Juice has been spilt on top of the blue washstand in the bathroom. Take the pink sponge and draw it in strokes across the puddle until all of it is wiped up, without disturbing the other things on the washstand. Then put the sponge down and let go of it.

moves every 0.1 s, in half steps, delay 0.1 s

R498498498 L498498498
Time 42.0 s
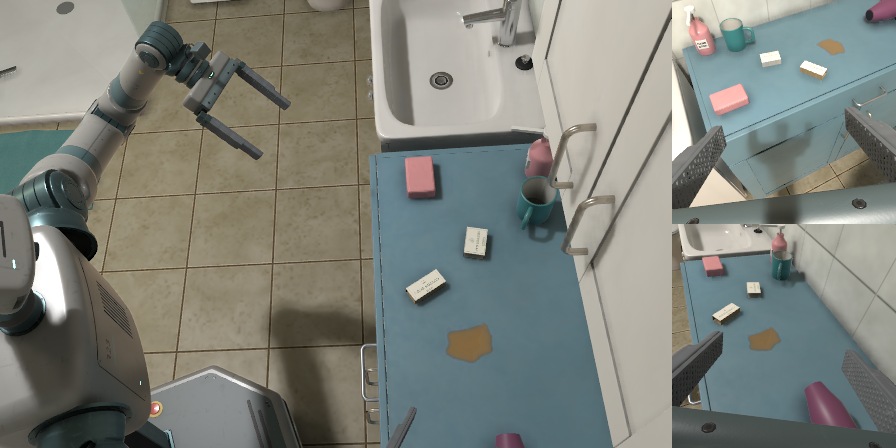C560 R523761307538551577589502455128e460799234 L446758456572562469465493406128e344782487

L510504501500498502500
L526516504502496504500
L555532508503494508500
L581548512505490512500
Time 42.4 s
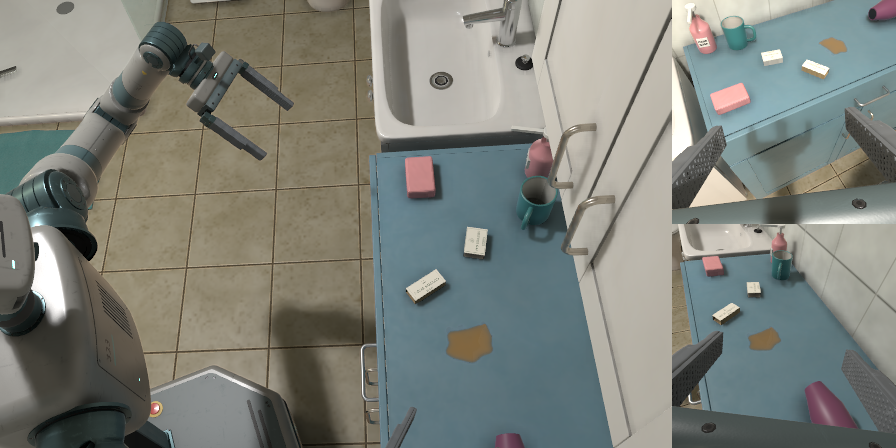C560 R523761307538551577589502455128e460799234 L450761456571564470467493406128e346781487

L601558517505488516500e583494508
L612566520507486518500e602502501
L618572519507486518500
L620574519507484518500
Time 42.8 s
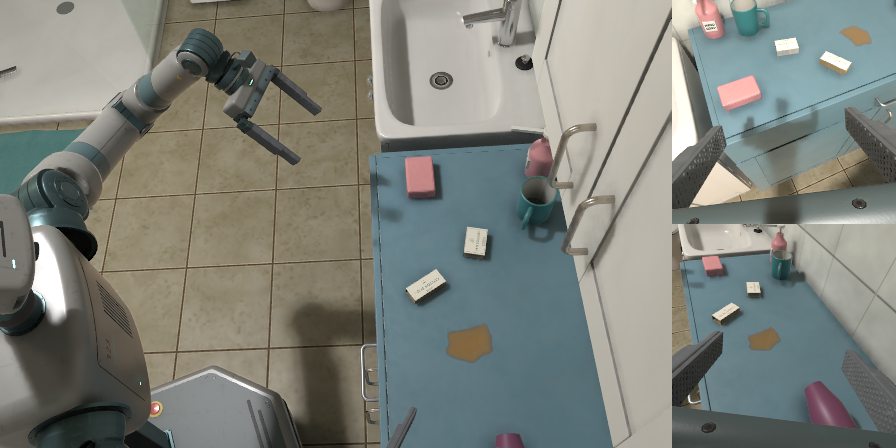C560 R523761307538551577589502455128e460799234 L467771459567571476474493404128e360780488

L618574519507484518500
L618576519507484520500
L616578518507484520500
L616580518507484520500
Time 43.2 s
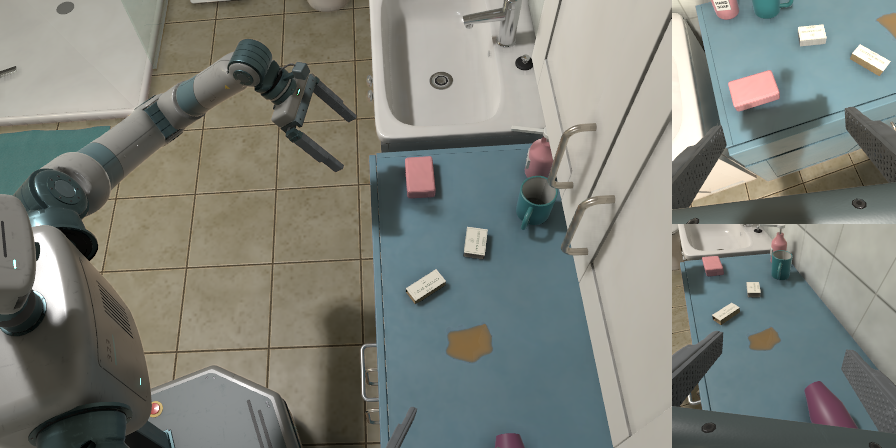C560 R523761307538551577589502455128e460799234 L485783462560578484483493402128e378782484

L612584518510482521500
L609588516510482521500e615508449
L603590514510482521500
L595590513510482521500
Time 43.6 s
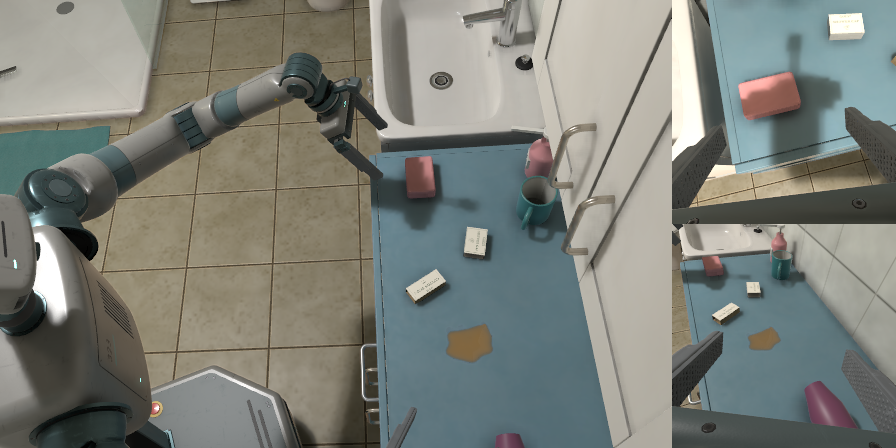C560 R523761307538551577589502455128e460799234 L503797465552585493492496400128e395782478

L579580512507484520500
L559564510507486516500
L538542505
hold
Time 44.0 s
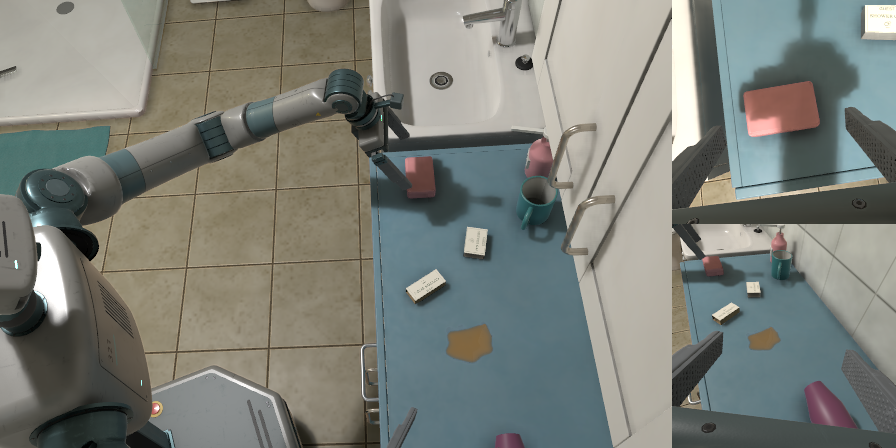C560 R523761307537551577589502455128e460799234 L514808467543590499500499400128e407782471

hold
L500502500
hold
L498500500
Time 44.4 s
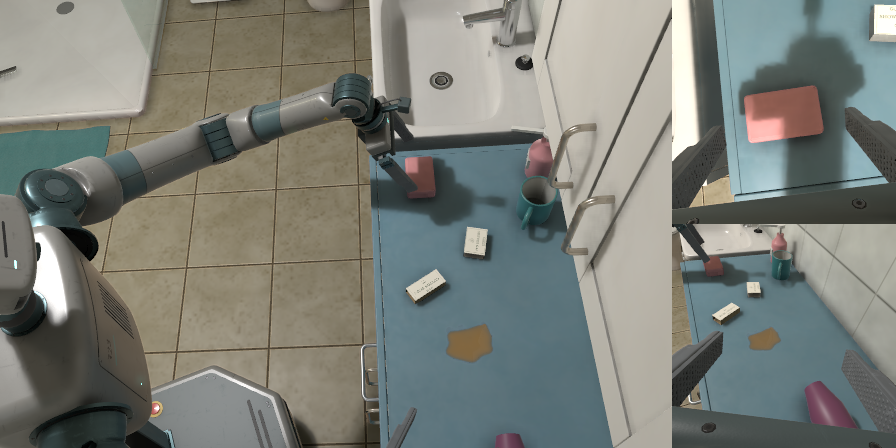C560 R523761307537551577589502455128e460799234 L515809467543590500501500400128e408782471

hold
hold
hold
L496496500
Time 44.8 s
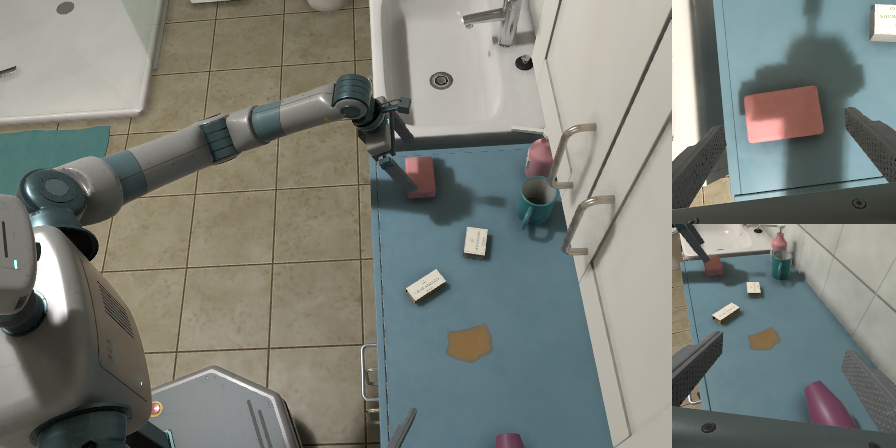C560 R523761307537551577589502455128e460799234 L515809467543590500501500400128e408782471

hold
hold
hold
L504514502
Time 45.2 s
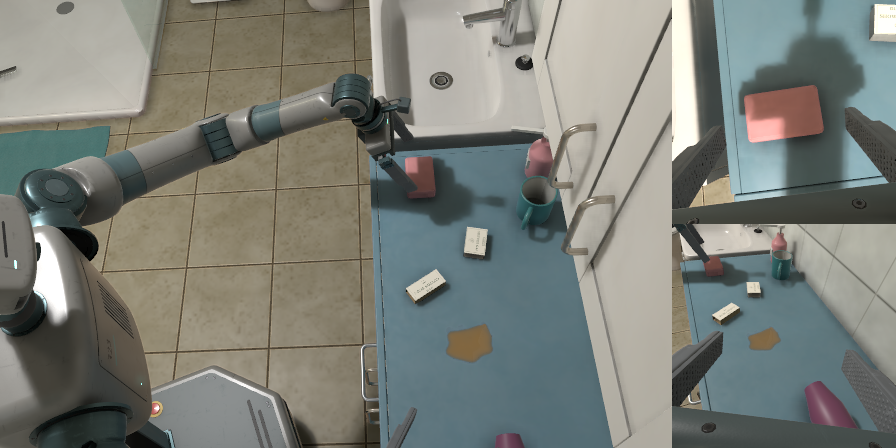C560 R523761307537551577589502455128e460799234 L515809467543590500501500400128e408782471

L512530501
L520548501
L524556502
L524552500
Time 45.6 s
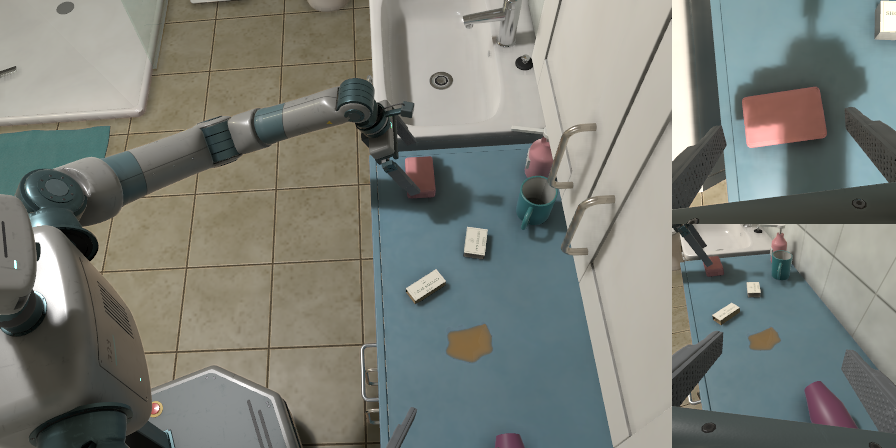C560 R523761307537551577589502455128e460799234 L518815467543590500501500400128e409783469

L522546500
L516536501
L514530501
L508520499
